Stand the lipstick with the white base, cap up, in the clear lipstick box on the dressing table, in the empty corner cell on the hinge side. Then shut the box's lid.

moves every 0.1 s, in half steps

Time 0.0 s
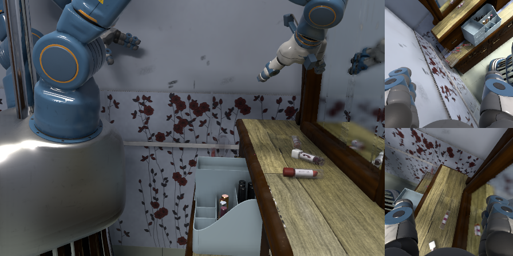C515 R560513448500561579596478517115t500428616i515570617m485570617e491445397 L436506545577561482450541424115t500572616i515429617m485429617e356429503

Li500501500m500501500
R500500500499502502500t500505500i500494500m500494500 L500500500499500502500t500495500i500506500m500506500
R499502497496508505500t500511500i500488500m500488500 L500498500498498506500t500488500i500512500m500512500
R499514491492518510500t500511500i500489500m500489500 L503498499497496510500t500488500i500512500m500512500
R499530483487528515500t500510499i500490499m500490499 L505496497495494515500t500489499i500511499m500511499
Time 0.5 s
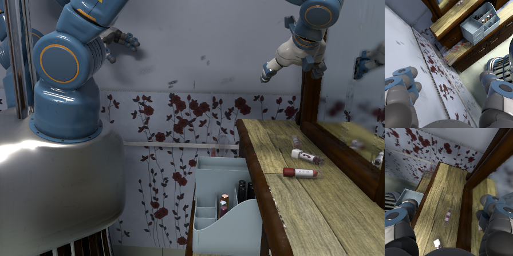C515 R560515446504564577598484508099t500438617i515559618m485559618e490444397 L437505544574565483449536422098t500561616i515441618m485441618e356428503

R500546473484538516500t500510499i500490499m500490499 L508494496493494521500t500490499i500511499m500511499
R500560466482546517500t500511500i500489500m500489500 L512494496493492523500t500489500i500511500m500511500
R502564463480550517500t500511500i500488500m500488500 L517492493492490525500t500488500i500512500m500512500
R501560465479552512500t500512500i500488500m500488500 L521492492492490525500t500488500i500512500m500512500
R500554468479554508500t500511500i500488500m500488500 L524490491492490525500t500488500i500512500m500512500
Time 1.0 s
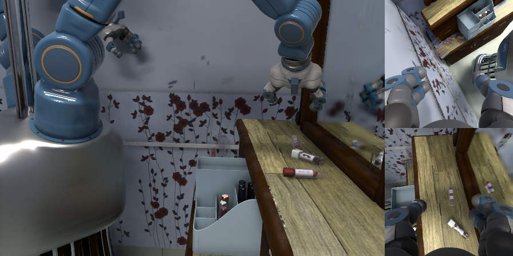C515 R560531437525578557593496465069t500453616i515545618m485545618e487441398 L441503543559579483450519415067t500546616i515456617m485456617e359428503

R499548472480556508500t500511500i500488500m500488500 L527490490492488525500t500488500i500512500m500512500
R497538476484554505500t500512500i500488500m500488500 L529490488492488525500t500488500i500512500m500512500
R498532480484550503500t500508500i500494500m500494500 L533490488494486525500t500498500i500502500m500502500
R498524487485546501500t500504499i500497499m500497499 L536488487493484527500t500494499i500505499m500505499
R499518491487542500500t500503500i500497500m500497500 L538488485491484527500t500496500i500503500m500503500
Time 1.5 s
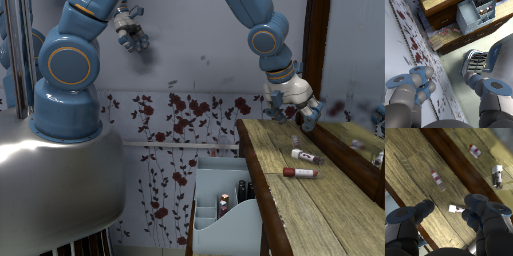C515 R560540432542586530570491429047t500465616i515534618m485534618e485438403 L449501540541589483458503410048t500536616i515466617m485466617e366428508

R500512494491540501500t500502500i500498500m500498500 L545490485491482529500t500495499i500503499m500503499
R499510496491538501500t500505499i500496499m500496499 L550490483493480529500t500498500i500502500m500502500
R499508497492538499500t500503500i500498500m500498500 L557488481492476531500t500497500i500502500m500502500
R499504497492542499500t500503499i500498499m500498499 L562490478491472533500t500494498i500504499m500504499
R498502499492548499500t500505498i500495499m500495499 L574492474491470533500t500499500i500501500m500501500
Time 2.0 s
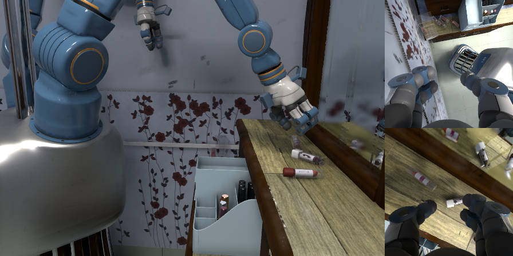C515 R560543431549587506538485409040t500469616i515531617m485531617e483437424 L464498535518597482479486403038t500530616i515469617m485469617e384430517

R497500501492552498500t500501500i500499500m500499500 L585494471491466533500t500502500
R499496504492556498500t500504499i500497499m500497499 L592498469490460530500t500503501
R498492506492558498500t500498501i500501501m500501501 L599504467489454528500
R499488510495558496500 L603510468487450521500
R499488510497556497500 L602516470485448514500
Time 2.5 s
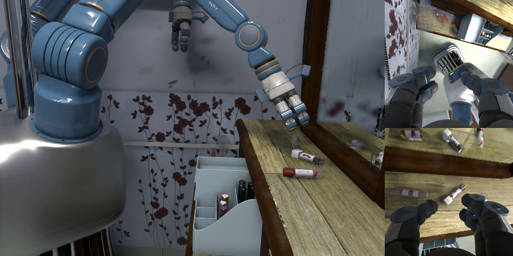C515 R559541433545585473482479404037t500470615i515529617m485529617e475449465 L493499526499596473528474408039t500532616i515470617m485470617e416441521

R497490510499556497500 L593522472484448505500
R498494512499556497500 L583528477480448496500
R499498510501552498500 L564526483478454489500
R498502506501548498500 L543520491480462485500
R497504501501536498500 L523510495484472484500
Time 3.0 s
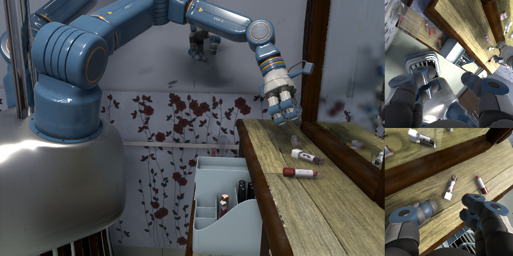C515 R559540435530585456441480422038t500469616i515530617m485530617e473472484 L511505521516590459559458431039t500532616i515470617m485470617e428450522

R498506499502524501500 L509504499489482488500
R500504500502512501500 L502500501494492492500
hold
L498498499
R498500499500500500500 L498498499500500500500
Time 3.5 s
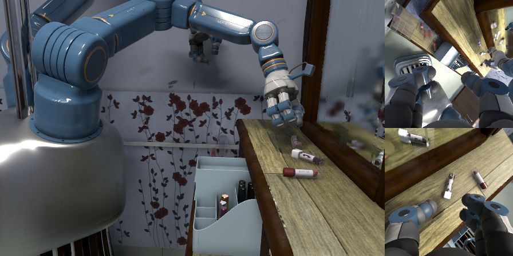C515 R559541435525585453433480429038t500469616i515530617m485530617e474476485 L512506521525586456562451438039t500532616i515470617m485470617e425449523

hold
Ri500499500m500499500
R501502496 L498500499
R502508492t500503499i500497499m500497499
R506520487500498500500t500502500i500497500m500497500
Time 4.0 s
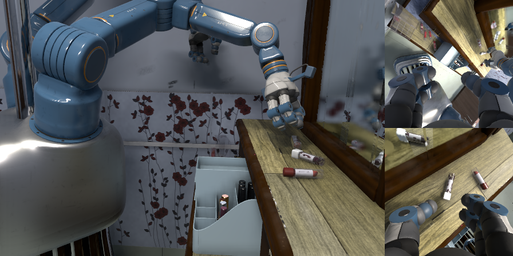C515 R559542434525585453433480428036t500470615i515528617m485528617e475476485 L512506521525586456562451439039t500532616i515470617m485470617e425449523

R510536482i500498500m500498500
R514546477501498498500t500504499i500496499m500496499
R514550475501496498500t500500501i500499500m500499500
R509546480t500503499i500497499m500497499
R506540487t500500501i500500501m500500501
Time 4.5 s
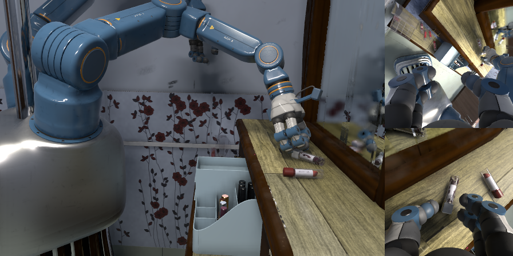C515 R563555429526585454434481427031t500472615i515525617m485525617e482480482 L512506521525586456562451438039t500532616i515470617m485470617e425449523

R504526493t500502499i500498499m500498499
Rt500499500i500501500m500501500
Rt500499501i500501500m500501500
hold
Rt500498501i500502501m500499501
Ri500505500m500496500
Rt500504501m500496500
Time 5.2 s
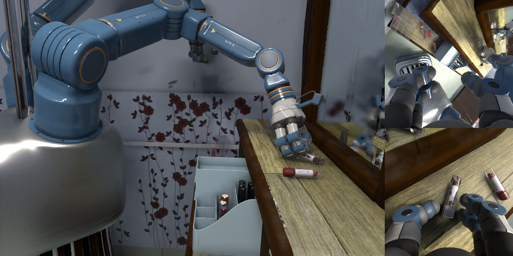C515 R563557428527585454435481427030t500474615i515527617m485525617e483481482 L512506521525586456562451438039t500532616i515470617m485470617e425449523

Ri500505500m500496500
Ri500505500m500496500
R499504497499500502500i500506500m500496500
Rm500496500
Rm500496500
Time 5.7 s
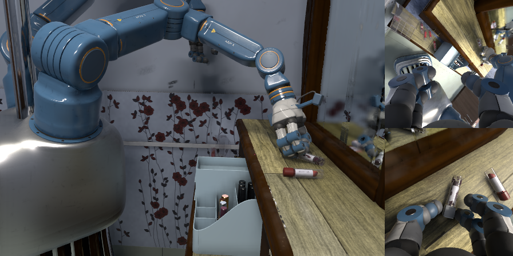C515 R563557428527585454435481427027t500478616i515534617m485520617e483481482 L512506521525586456562451438039t500532616i515470617m485470617e425449523

Rm500496500
Rm500496500
Rm500496500
Rt500501501m500496500
hold
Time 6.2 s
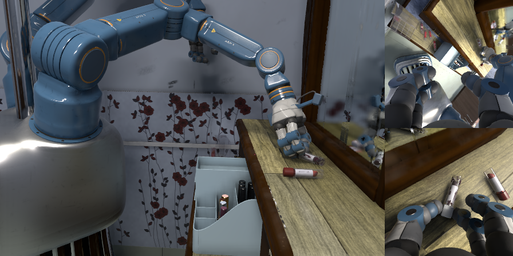C515 R563557428527585454435481427025t500478616i515536617m485516618e483481482 L512506521525586456562451438039t500532616i515470617m485470617e425449523

Rt500502500m499496499
R499502497t500502500m499496499
R499498497m498496499
R499488502504496501500
R498474508508490501500t500502500m500496499
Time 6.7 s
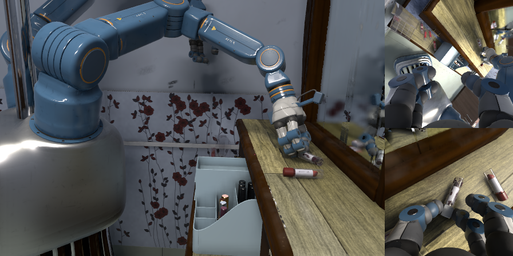C515 R563556428527585455436481426024t500479617i515536617m484514618e483480481 L512506521525586456562451438039t500532616i515470617m485470617e425449523

R497460516515478499500t500503500 L499500497
R496452526523464499500
R493452535529456501500 L501502496
R491454541532454500500m502496499e489386406 L502504494
R486458548534456499500e489400393 L504506493
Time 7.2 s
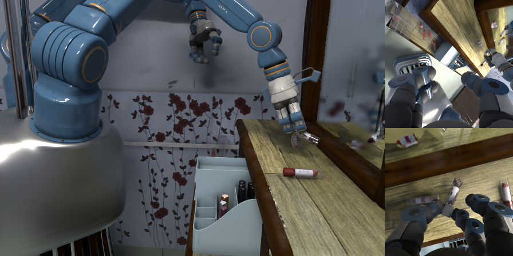C515 R561543437537592491468504405023t500480618i515536617m484514619e480452464 L512507520525586456562451438039t500532616i515470617m485470617e425449523

R481464551534456500500 L505506491
R478468554534454499500 L506508489498502499500
R476468555535454497500 L506510489
R469472557535456497500 L506514489
R464474558533458496500 L505514485
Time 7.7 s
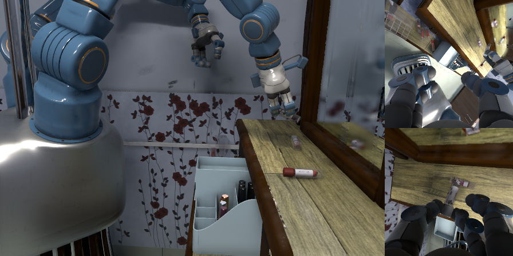C515 R554535453534587536509535407023t500480618i515536617m484514620e479435432 L514510517525586455561450438039t500532616i515470617m485470617e427450523

R462478559533460496500 L507516484498502499500
R457482560533460494500 L509516484
R453486560534460492500 L510518482
R447488560534460492500 L509520478498502499500
R440492562534458492500 L512524477
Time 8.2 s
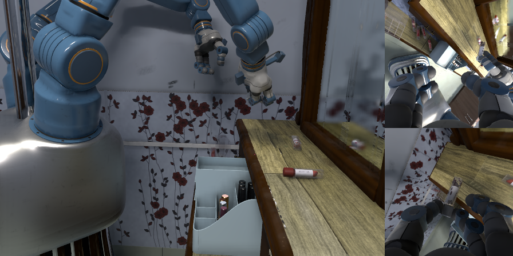C515 R543530468520570568541557429023t500480618i515536617m484514620e481435418 L517514513524585454560449438039t500532616i515470617m485470617e429452522

R433496564535458490500e523516514 L514526475498502499500
R429500563534458486500 L516528471498504499500
R423504561533456483500 L514530471
R428506552530460485500 L513526475498502499500
R443506540526466485500 L511522478
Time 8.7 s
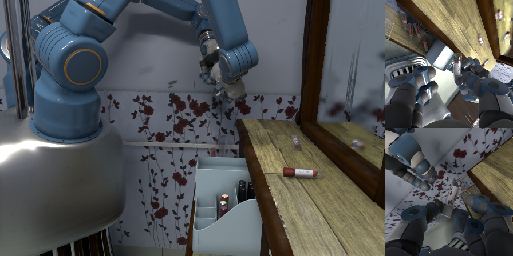C515 R522531486493543590571565474023t500480618i515536617m484514620e488440423 L521523505523584451558448437039t500532616i515470617m485470617e434455521

R463506524519474487500 L509514486498500499500
R480504510511484491500 L504506493
R491502503506490496500 L501500498
hold
hold
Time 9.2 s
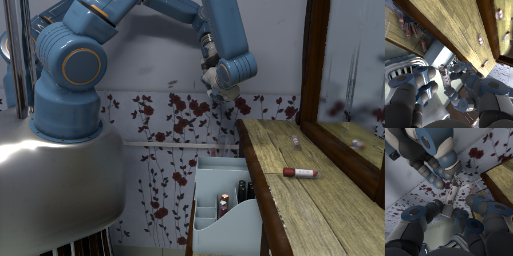C515 R518532488485536592577562488023t500480618i515536617m484514620e492443426 L522524503523584451558447438039t500532616i515470617m485470617e436457520

L498502499
L499510497497500501500t500495500i500504500m500504500
L500518494496500505500
L501526492496500507500t500495500
L499530491494500506500t500495500i500504500m500504500
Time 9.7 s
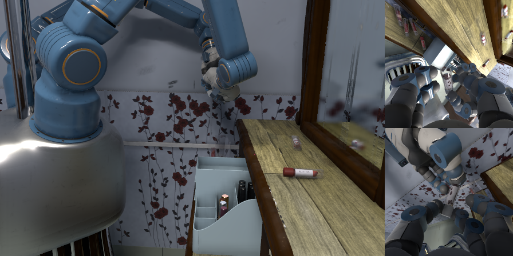C515 R518532488485536592577563488023t500480618i515536617m484514620e492443426 L522529502520583448560448439031t500527616i515473617m485473617e437459521

R500498500 L497522495494498504500t500495500i500504500m500504500
R500498500 L499510497497498503500t500495500i500504500m500504500
L501502498499500502500t500495500i500504500m500504500
Lt500495500i500504500m500504500
Lt500495500i500504500m500504500
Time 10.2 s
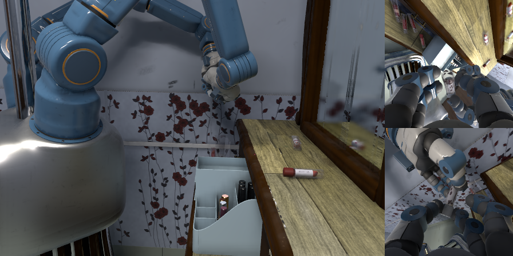C515 R518532488485536592577563488023t500480618i515536617m484514620e492443426 L522531502519582447561448441020t500521616i515478617m485478617e439461521

Lt500495500i500504500m500504500
Lt500495500i500505500m500505500
Lt500500499i500499500m500505500
Rt500502499m501497498 Lt500498499i500501500m500501500
Rt500501500m500499500 Lt500495497i500504498m500502498
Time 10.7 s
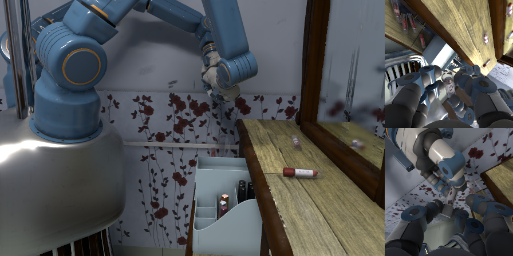C515 R518532488485536592577563488023t500479618i515536617m484514619e492443426 L522531502519582447561448441016t500519616i515479618m485481618e439461521

Rt500499500m500501499 Lt500491496i500507497m500504497
Rt500498500i500502500m500502499 Lm500505497
Rt500498500i500503500m500502499 Lt500492496m500506497
Rt500497500i500504500m500503499
Rt500493499i500506500m501507499
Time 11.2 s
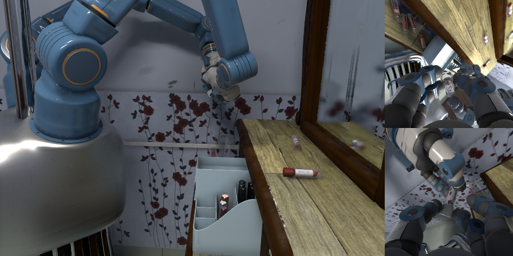C515 R518532488485536592577563488027t500477618i515538617m483516619e492443426 L522531502519582447561448441014t500517616i515480617m485481617e439461521

Rt500492499i500504500m501512499 Li500507497
Rt500495498i500502500m501510499
Ri500499501
R499498497i500497500
R500494487i500496500 L499500504
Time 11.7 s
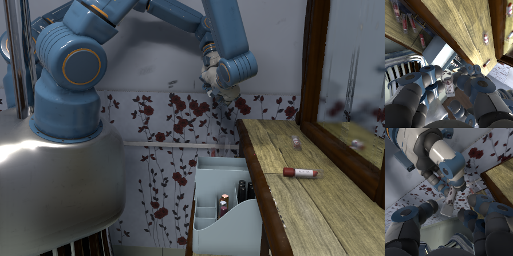C515 R518531488485536592577563488040t500471616i515540617m484526617e492443426 L522531502519582447561448441014t500517616i515481617m485481617e439461521

R502490473497500501500i500495500 L498504508
R504484455497500503500i500495500 L495512515503500499500
R502478442497500503500i500495500 L493524523506502496500
R501478439496498505500i500495500 L484544529518506485500
R499480445494498506500i500495500 L474562527529510476500
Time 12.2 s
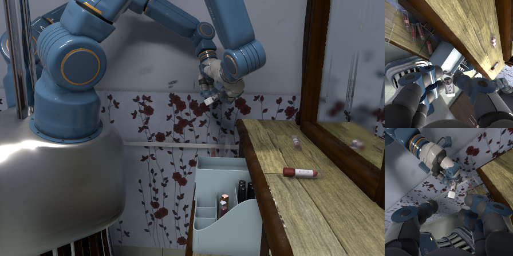C515 R519527474483539591575565486037t500471616i515533617m484527617e488440418 L519539507524586454555449434014t500517616i515481617m485481617e437461523

R500486462494500504500i500494500 L470566526535512471500
R499492479497500503500t500501500i500494500 L469564524535512469500
L472560527534510467500
L476556530532508466500
R500500500 L477552532530508468500
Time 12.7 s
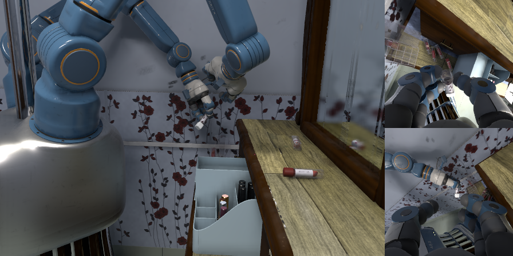C515 R519525470483540590574566485033t500472616i515528617m484527617e486438415 L512555514544587476536459416014t500517616i515481617m485481617e430457527

L480552536530508468500
L483550539532506466500
L486548542532504466500e501534530
R498498499 L490548543531504464500e507544532
L496552545531504462500e514562534
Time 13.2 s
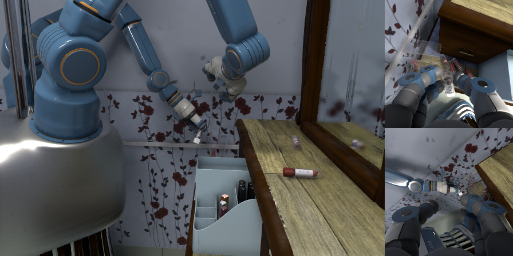C515 R519525470483540590574566485033t500472616i515527617m484527617e486438415 L508569525569572497520477405014t500517616i515481617m485481617e429465536

L505556548532504460500e520580534
L512556548534504461500
R500500500 L517548533527502469500
L519536519518500476500
L514522509511500487500
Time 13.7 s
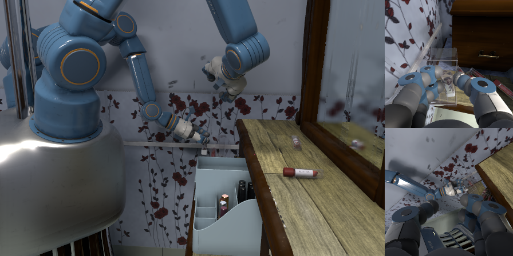C515 R519525470483540590574566485033t500472616i515527617m484527617e486438415 L511583534588547510512498401014t500517616i515481617m485481617e435487542

L507510504506498496500
L504502501
L501500498501500498500
hold
hold
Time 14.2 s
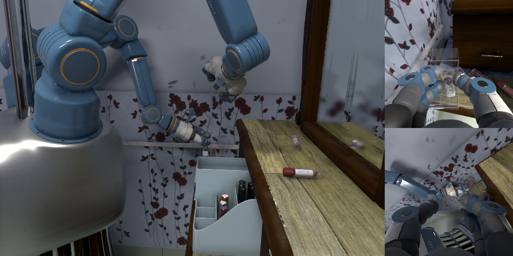C515 R519525470483540590574566485033t500472616i515527617m484527617e486438415 L512585535589544511513500401014t500517616i515481617m485481617e436490542

L513512500501504496500
L527526500502508492500
L534532499504508493500
L532530493504506495500
L526522492501502496500
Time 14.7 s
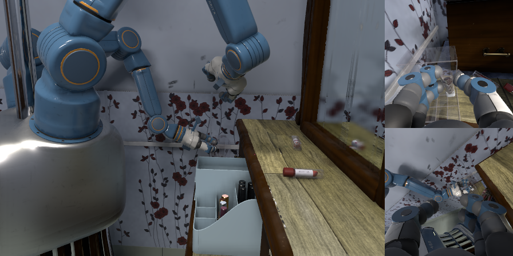C515 R519525470483540590574566485033t500472616i515527617m484527617e486438415 L519592534592539507507502400014t500517616i515481617m485481617e439499542

L521514494
L514506496
L507502498t500493497i499506497m501507497
hold
hold
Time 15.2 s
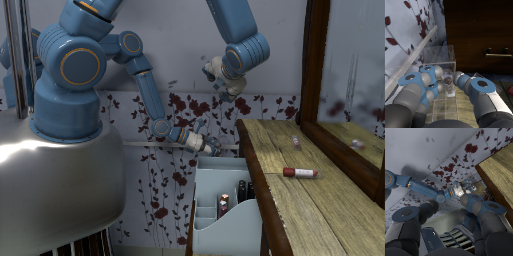C515 R519525470483540590574566485033t500472616i515527617m484527617e486438415 L522594534592539508507502400014t500517616i515481617m485481617e440503540

hold
L500504500
L501510498501498498500
L501514498
L500514500501500503500
